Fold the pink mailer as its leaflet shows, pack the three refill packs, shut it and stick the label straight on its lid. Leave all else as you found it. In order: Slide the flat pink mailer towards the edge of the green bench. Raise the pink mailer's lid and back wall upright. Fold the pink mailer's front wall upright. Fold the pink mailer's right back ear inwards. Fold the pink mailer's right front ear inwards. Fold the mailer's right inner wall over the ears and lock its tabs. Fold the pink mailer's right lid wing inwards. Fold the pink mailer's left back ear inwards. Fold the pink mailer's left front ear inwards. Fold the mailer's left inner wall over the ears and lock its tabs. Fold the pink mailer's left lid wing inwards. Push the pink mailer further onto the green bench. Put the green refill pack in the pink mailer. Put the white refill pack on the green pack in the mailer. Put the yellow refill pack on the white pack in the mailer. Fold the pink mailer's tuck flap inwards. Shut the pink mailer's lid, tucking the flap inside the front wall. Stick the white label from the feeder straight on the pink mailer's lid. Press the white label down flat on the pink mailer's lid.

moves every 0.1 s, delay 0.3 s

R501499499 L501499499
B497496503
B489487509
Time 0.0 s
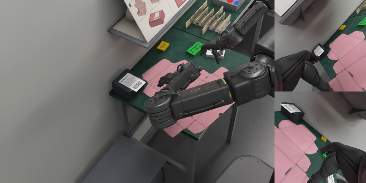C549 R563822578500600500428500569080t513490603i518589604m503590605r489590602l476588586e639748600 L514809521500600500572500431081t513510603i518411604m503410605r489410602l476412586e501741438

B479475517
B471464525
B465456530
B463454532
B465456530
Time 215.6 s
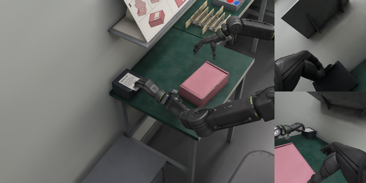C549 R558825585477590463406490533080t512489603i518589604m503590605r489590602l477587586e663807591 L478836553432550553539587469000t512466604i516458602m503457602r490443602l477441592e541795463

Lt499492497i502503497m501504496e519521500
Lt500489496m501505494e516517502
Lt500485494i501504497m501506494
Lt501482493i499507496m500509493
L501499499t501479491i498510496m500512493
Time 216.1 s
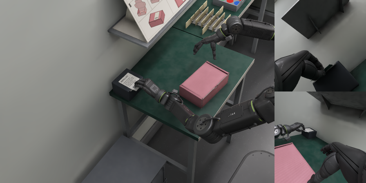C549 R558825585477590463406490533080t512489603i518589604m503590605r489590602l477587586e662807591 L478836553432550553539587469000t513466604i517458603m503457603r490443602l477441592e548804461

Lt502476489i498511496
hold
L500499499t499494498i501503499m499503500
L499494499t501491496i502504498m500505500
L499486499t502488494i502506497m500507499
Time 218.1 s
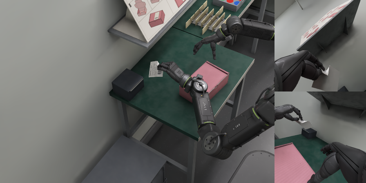C549 R558825585477590463406490533080t512489603i518589604m503590605r489590602l477587586e663807591 L509809554431545557534589471000t509459600i517458604m502455602r490443602l477441592e554811446

L582507511502502502500i499503497m502515491e535522517
L576508510502502502500i498508495m503515489
L566510508i498512493m500516489
L548513504501503501500
L530516501i500507498m501505495
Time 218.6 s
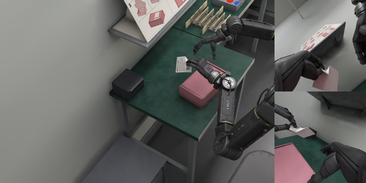C549 R558825585477590463406490533080t512489603i518589604m503590605r489590602l477587586e662807591 L543810559432543560532590472000t512458600i519455603m503455604r490442602l477441592e567820451

L516521498i500510498m500507494
L508524496i500510498m500509493
L507525494i499512496m501513491
L507522492i498517491m502515489
L509519491i497517492m502514490
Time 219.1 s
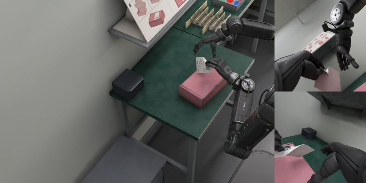C549 R558825586477590463406490533080t512489603i518589604m503590605r489590602l477587586e662807591 L562816561433541562530591472000t512458600i518454604m504454603r490442602l477441592e576824454

L509518491
L507513493i498518492m501493506
Lm501488508
L501502498m502485509
Li498519491m502483508
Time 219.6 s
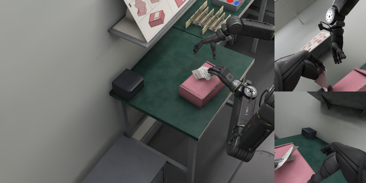C549 R558825586477590463406490533080t512489603i518589604m503590605r489590602l477587586e662807591 L565826558433541562530591472000t513456599i518453605m504464597r490442602l477441592e579825451

Lm501483508
Lm499483507
L499495500
L498490502
L496485503t505489493i498515493m501517491e494498504
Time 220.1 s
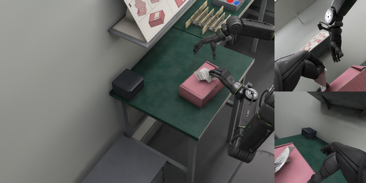C549 R558825586477590463406490533080t512489603i518589604m503590605r489590602l477587586e662807591 L566828557433541562530591472000t514455599i519453606m505459601r490442602l477441592e580825451

L495482504t507493496i499504498m501520491e493497505
L495480504t507496498i500496502m500518491
L495480504t508495497i501493503m499517491
L497484503t508496498i501491504
Lt508497499i501491504
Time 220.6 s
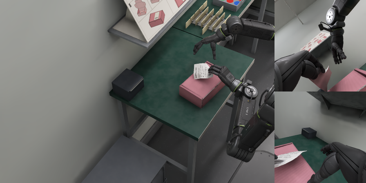C549 R558825586477590463406490533080t512489603i518589604m503590605r489590602l477587586e662807591 L565824558433541562530591472000t509452597i517465601m505446607r490442602l477441592e578825452

hold
hold
hold
Lt497513505i500494501m501506499
Lt494523507i500491502m501508499
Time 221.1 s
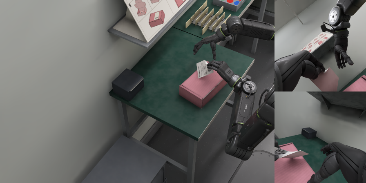C549 R558825586477590463406490533080t512489603i518589604m503590605r489590602l477587586e662807591 L564818560433541562530591472000t511452597i518460604m503449606r490442602l477441592e577824453

Lt493532508i500489503
Lt493528504
Lt496512501i500502500
Lt501489498i500506498m500501500
Lt505469493i500507498
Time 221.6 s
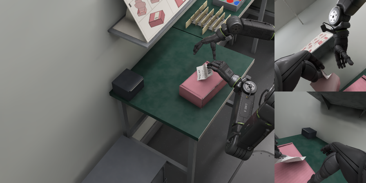C549 R558825586477590463406490533080t512489603i518589604m503590605r489590602l477587586e662807591 L564818560433541562530591472007t506472604i518450606m503455605r490442602l477441592e577824453

Lt507466490
Lt507468486
Lt507470483i500502500
Lt507476485i500505499m501507498
Lt507485489i499509497
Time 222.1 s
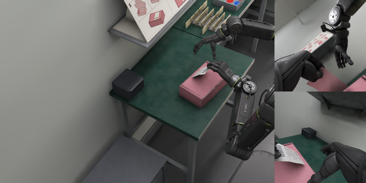C549 R558825586477590463406490533080t512489603i518589604m503590605r489590602l477587586e662807591 L564818560433541562530591472000t505466602i518454605m504456605r490442602l477441592e577824453

Lt506495495i498514495m500510497
L500499499501501501500t506503499i498511496
L502500504502504502500t506509502m500509498
L504500509503509504500
L506501511504512505500
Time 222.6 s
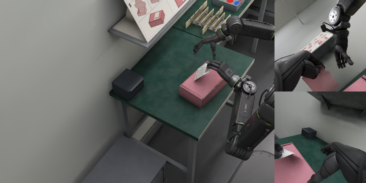C549 R558825586477590463406490533080t512489603i518589604m503590605r489590602l477587586e662807591 L564818560433541562530591472000t506452597i519454606m504447609r490442602l477441592e577824453

L506501510504514506500t502503504
L504501506504513505500t501501504
L503502502504511505500t501499503m500503500
L503507498503508503500t502496501m500503500
L504512496i500502499
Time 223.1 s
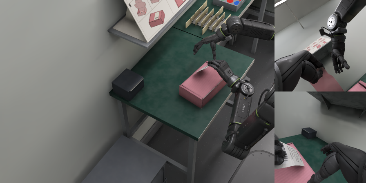C549 R558825586477590463406490533080t512489603i518589604m503590605r489590602l477587586e662807591 L565818564439535572521594473000t508463600i518459604m505454608r490442602l477441592e573823453

L506516494m500504499
L507516493
L508515493
L508515492
L508515492
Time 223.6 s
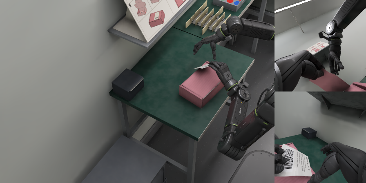C549 R558825585477590463406490533080t512489603i518589604m503590605r489590602l477587586e662807591 L567822564446529579514596474000t508465604i518459604m505454610r490442602l477441592e570821452

L506515493
L504510495
hold
hold
hold
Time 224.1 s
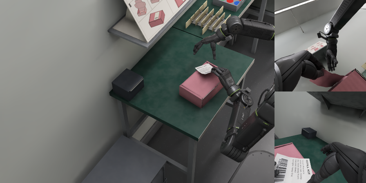C549 R558825586477590463406490533080t512489603i518589604m503590605r489590602l477587586e662807591 L570829561446529579514596474000t508465604i518459604m505454610r490442602l477441592e572822450

L499492503
L498485507
L497479510500499500500
L496477510500497500500
L497477509500495500500e501501511
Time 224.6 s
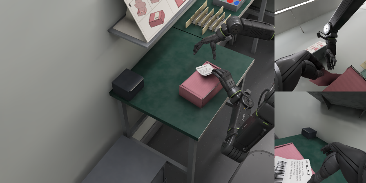C549 R558825585477590463406490533080t512489603i518589604m503590605r489590602l477587586e662807591 L570830561446529579514596474000t508465604i518459604m505454610r490442602l477441592e572822450

L498479507500492500500
L499484503500488500500
L499490500500484500500
L500494498500482500500
L500497498500481500500
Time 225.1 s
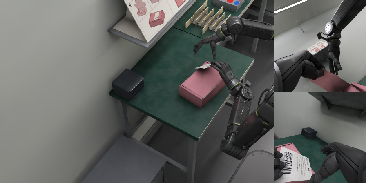C549 R558825585477590463406490533080t512489603i518589604m503590605r489590602l477587586e662807591 L569821565442530576516595475000t508465604i518459604m505454610r490442602l477441592e573823454

L500500498500481500500e531508518
L499503498500481500500e535507517
L501507496500486501500e532506511
L503511495500491501500e526504505
L505514494e521504498
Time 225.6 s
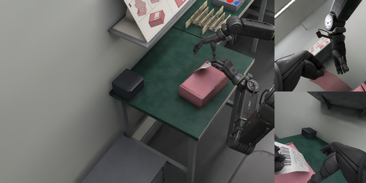C549 R558825586477590463406490533080t512489603i518589604m503590605r489590602l477587586e662807591 L568818564425530559522595479000t508465604i518459604m505454610r490442602l477441592e583826461

L506516493e521504495
L508517492e521504493
L508516491e516502493
L508516492
L507515492
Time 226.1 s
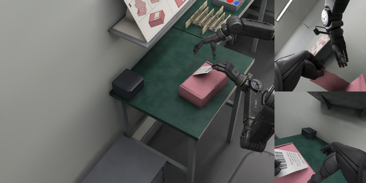C549 R558825586477590463406490533080t512489603i518589604m503590605r489590602l477587586e662807591 L568823563418529549523596482000t508465604i518459604m505454610r490442602l477441592e594828462

hold
L502505496
hold
hold
hold
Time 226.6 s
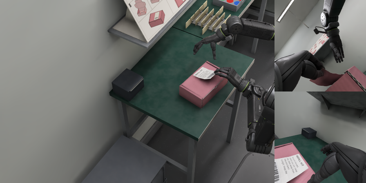C549 R558825586477590463406490533080t512489603i518589604m503590605r489590602l477587586e662807591 L571830560418529549523596482000t508465604i518459604m505454610r490442602l477441592e599829460

R488497494502501503500 L501499500500499499500
R476495489503503505500 L502499500500497500500e510501504
R469494485503505507500 L502499501501496500500e514500505
R471495484503505507500 L501500500e515500505
R477498484503504506500 L501500500500498500500e510500504
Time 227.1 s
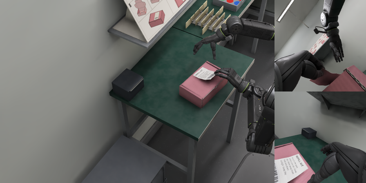C549 R557825585476590463406489533080t512489603i518589604m503590605r489590602l477587586e662807591 L572830560418529548524596482000t508465604i518459604m505454610r490442602l477441592e599829460

R483501485502503504500 L501501499500498500500
R487505486 L501502499
R489509487 L501503498
R490513488 L501504498
R493515491 L502505498
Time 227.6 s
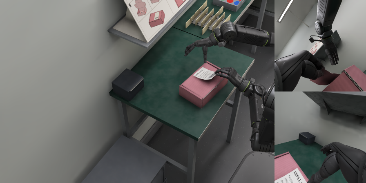C549 R546823580467589469410480538080t512489603i518589604m503590605r489590602l477587586e653811585 L572830560416529545524596484000t508465604i518459604m505454610r490442602l477441592e604829462

R496511494
hold
hold
hold
R499508498
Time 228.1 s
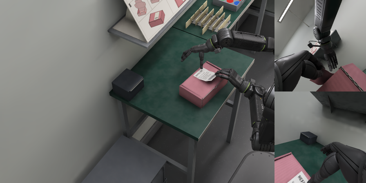C549 R542829576466589469410479539080t512489603i518589604m503590605r489590602l477587586e650813581 L572832560415529545525596484000t508465604i518459604m505454610r490442602l477441592e604829462

R499517498
R499521498
R500519498
R500511498
hold
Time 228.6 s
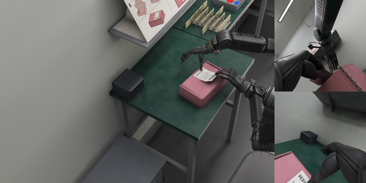C549 R541831575466589469410479539080t512489603i518589604m503590605r489590602l477587586e650814581 L572832560415529545525596484000t508465604i518459604m505454610r490442602l477441592e604829462

R500507498
Rt498501500 L499500499
hold
R501504497
R501496496501500502500t497502501
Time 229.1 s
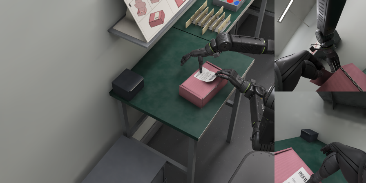C549 R541835575467589468410480539080t514488603i518589604m503590605r489590602l477587586e650814580 L573832560415529545524596484000t508465604i518459604m505455610r490442602l477441592e604829462

R503488494t496502501
R511486487
R520490481t500501500
R519505482t501499500
R511518489
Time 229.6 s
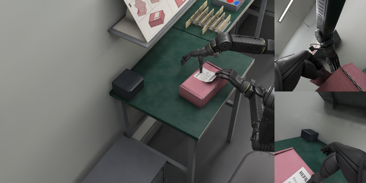C549 R541835575467589468410481538080t513489603i518589604m503590605r489590602l477587586e651814580 L572832560415529545525596484000t508465604i518459604m505455610r490442602l477441592e604829462

R503518496t501499500
R500511498
hold
Rt496504501
Rt495505501
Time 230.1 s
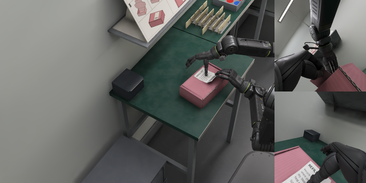C549 R547835570466589469410479539080t515486602i518589604m503590605r489590602l477587586e656817578 L572832560415529544525596484000t507467605i518459604m505455609r490442602l477441592e604829462

hold
Rt494506501
Rt494506502 Lt500507500i501493501m500493501
Rt493507502 Lt500513499i500492501m501491500
Lt501515498i499491501m500491500
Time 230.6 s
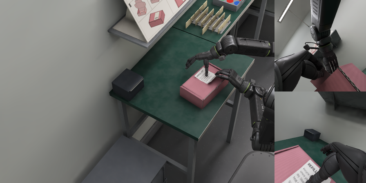C549 R547835570467589468410481538080t516487602i518589604m503590605r489590602l477587586e656817578 L572832560415529544525596484000t507467605i518459604m505456609r490442602l477441592e604829462

Rt492507502 Lt501516498i499491500m500491499
Rt492508502 Lt502515499i500489500m500492499
Lt503507502i501490501m500495500
Rt492508502 Lt504503503
Rt491508502
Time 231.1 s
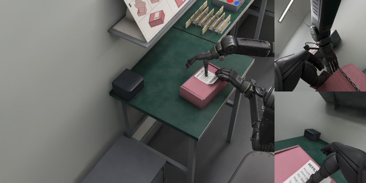C549 R547835570467589468410481538080t515488603i518589604m503590605r489590602l477587586e656817578 L573832559415529545524596484020t507480603i517449605m505446609r490442602l477441592e604829462

hold
Lt503503501
R499506500t492508501 Lt503503501
Lt502503501
Rt491508501
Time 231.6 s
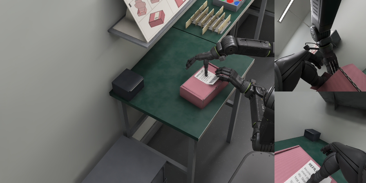C549 R547835569467589468410481539080t514489603i518589604m503590605r489590602l477587586e656817578 L573832559415529544525596484029t508482604i518439606m505440609r490442602l477441592e604829462

hold
Rt491509501 L500500499t501503501
L504500496499500499500
L508499492t501503501
Rt490510502 L511499489498500498500
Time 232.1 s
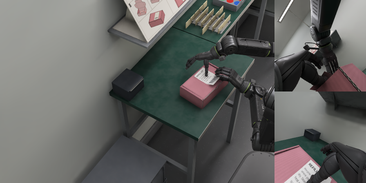C549 R547835569467589468410481539080t514488603i518589604m503590605r489590602l477587586e656817578 L573832559415529545525596484031t510483606i518439606m505441609r490442602l477441592e604829462

L513499487498500498500
L514498486496500496500
L516498484495500494500t501502500
L517498483494500493500
L517498483494500493500m500500499
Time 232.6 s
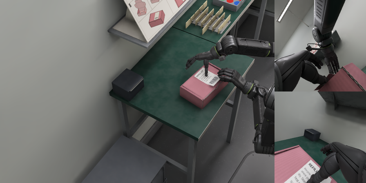C549 R547835569467589468410481539080t514489603i518589604m503590605r489590602l477587586e656817578 L576832556416532544526595482033t511485607i518439606m505441609r490442602l477441592e606829458

Rt490510501 L512498488495500495500t500501500i500499500m499499498
L506499493m499498497
Rt490510501 Li499499500
Rt490510501 Lm499498499
Lm499499499
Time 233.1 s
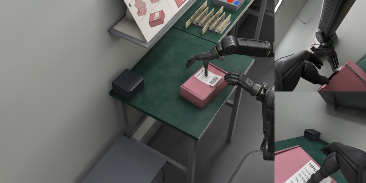C549 R547835569467589468410481539080t513489603i518589604m503590605r489590602l477587586e656817578 L583831550420543541535590474035t512487607i518439606m505441608r490442602l477441592e612829451

hold
hold
L499501501
L498501501
L498501501
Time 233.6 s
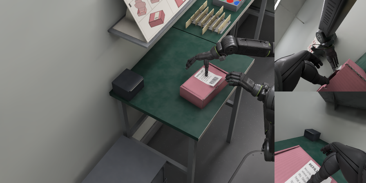C549 R547835569467589468410481539080t513489603i518589604m503590605r489590602l477587586e656817578 L583831549420544541535590474037t512487607i517438606m503438605r490442602l477441592e613829450

Rt490511501
hold
hold
R499501501 L487504485499508496500t501511498i500494500m500494500r500489500l500489500
R498496501 L475507470499516492500t501506498
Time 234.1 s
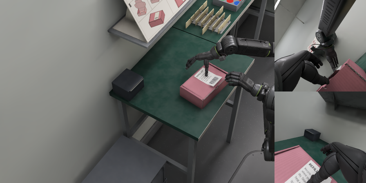C549 R547835569467589468410481539080t513489603i518589604m503590605r489590602l477587586e656817578 L583832549420543541535590474037t512487607i517438606m503438605r490442602l477441592e612829450

R498490500t489509501 L466510460499522489500t500502498
R499487498t492505500 L465510460499524488500t500495499
R506488493t501498499 L466510466497521488500t500493499i500505499m500502499
R514491488t508493499 L466510473495518488500t500497500i500500499m501500500
R521496483t509493499 L461510486492511488500i500499500m500499500
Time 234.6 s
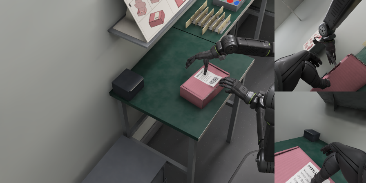C549 R547833570467589469410480539079t504497604i518589604m503590605r489590602l477587586e655817578 L575834541433551553538586466047t513492605i517433606m503433605r490432602l477431592e604828437

R524499481t506495500 L457511498490505488500t500501500
R523502481t503497500 L466512504491501491500
R521506483 L481514504494500495500
R515509488 L494515502
R509511493 L500515500
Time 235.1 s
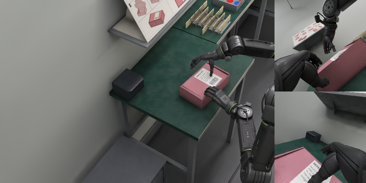C549 R553831564466589469410479539080t512490603i518589604m503590605r489590602l477587586e660818577 L560840533455567559545574450044t513489605i517433605m503432605r490432602l477430592e585819420

R503510497 L501511500e499501503
R500508499 Lm500503501e498500502
R498505500 L499507501m501506501r500502500
R497502499 L499507501i500505500m501507501r500503500
R498501499500501500500 Li500506500m501509501
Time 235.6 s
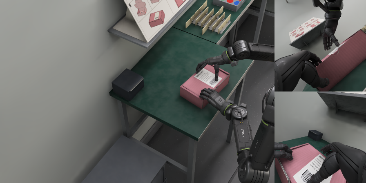C549 R558834560466589469410479538080t513489603i518589604m503590605r489590602l477587586e666820574 L557844534456569557546572448048t513489604i517429605m503427605r490430602l477430592e583819422

R498501499 L499507501498500498500m500510500r499504499
R499504500 Li500507499m500511500
R499507501 Li500508499m500512500r500505499
R500507501 Lm501513500
Li500508500m501513500
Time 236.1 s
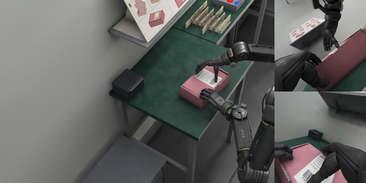C549 R557835559465589469411478539080t513489603i518589604m503590605r489590602l477587586e666820573 L557844534456569557546572448048t513489604i518429605m503427605r489430602l477430592e583819422

Rt498501500 Lm501514499r500504500
Li500508500m500515499
Rt497501500
Li500508500m500516498
Li500508500m501517498
Rt496501500 Li500509499
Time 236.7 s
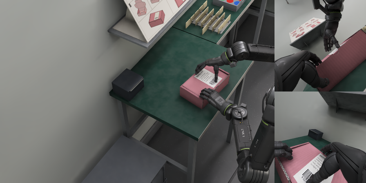C549 R557835560466589469410480539080t514489603i518589604m503590605r489590602l477587586e665820573 L557844534456569557545572448047t513489604i518431605m503428606r489432602l477430592e583819422

R498506499 Lm501518497
R497505498t496501500
R496505497t496501500 Lm500519496r501503500
R496505497t496502500
Lm500519496
Rt498504501 Lm501520496r500502501
hold
Rt499505501 Lr500501501
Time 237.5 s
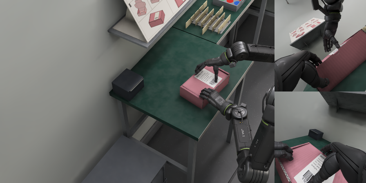C549 R557835559467589469410480539080t512487602i518589604m503590605r489590602l477587586e664820573 L557844534456569557545573448045t513489604i518432605m503429605r490433602l477430592e583819422

Rt499506501 Lm500521496r500501500
R499505499t500507501 Lm500521495
R499501500500500502500t500507502 Lm500522495
R499496501t500508502
R498492502 Li499507500
R498489505t501504501 Lm501523494
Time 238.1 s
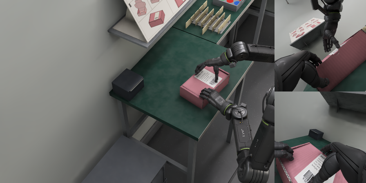C549 R557835559467589469410480539080t511488602i518589604m503590605r489590602l477587586e664821573 L557844534455569557545573448045t513489604i518433605m503430606r490433603l477430592e583819422

R492491512t501496500
R486496519t501495499 Lr500500499
R486508517t501495499 Lm501524494
R492517510
R497517503 Lr500499500
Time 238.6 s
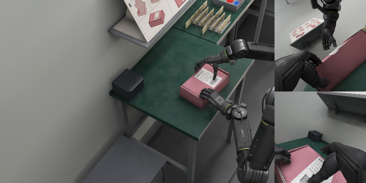C549 R556832560466589469410479539080t512494604i518589604m503590605r489590602l477587586e664820574 L557844534456569558545573448045t513489604i517433605m503430605r490433602l477430592e583819422

R500508500
R500498499 Lm500525493
R500490495501500500500t498500500
R503490479t498500500 Li500506499
R506494464
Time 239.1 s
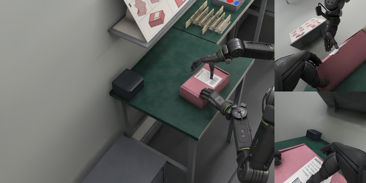C549 R553835565466589468410479539080t514489603i518589604m503590605r489590602l477587586e661819576 L556843534456569558545573448045t513489604i517433606m504430605r490432602l477430592e583819422

R506506466 Lm501526493
R503513480 Li500505500
R501512494
R499507500
R495504506
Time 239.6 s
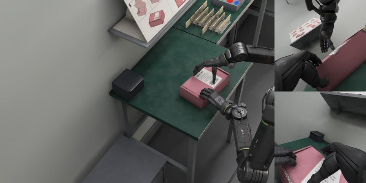C549 R555834555466589469410479539080t512490603i518589604m503590605r489590602l477587586e662821571 L556843534456569558545573448044t513489604i518433605m504431605r490432602l477430592e583819422

R488503511 Lm500526492
R478502520e482493512 Li499504499
R469501527 Lm500527492
R463500532t496505501 Li499504500
R463500533t495506502 Li500504500
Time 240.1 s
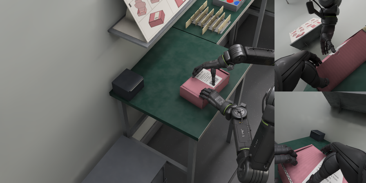C549 R553836556466589469410479539080t515486602i518589604m503590605r489590602l477587586e661822570 L556843534456569558545573448045t513489604i518433605m504431605r490432602l477430592e582819422

R468499528t494507502
R476498522t493508502
R487494513t493508502
R497490508t494508502
R509490511 Li500503500
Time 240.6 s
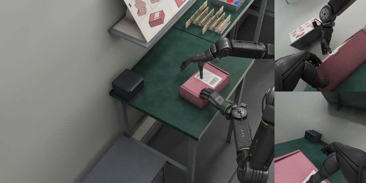C549 R539835568467589469410480538080t515486602i518589604m503590605r489590602l477587586e649817576 L557843534456569558545573448045t513489604i517433605m503431605r490432602l477430592e582819422

R516494515t501499500
R515506513t503496499
R508515508t504496499
R503516503 Lm501527491
R500508500 Li500503500
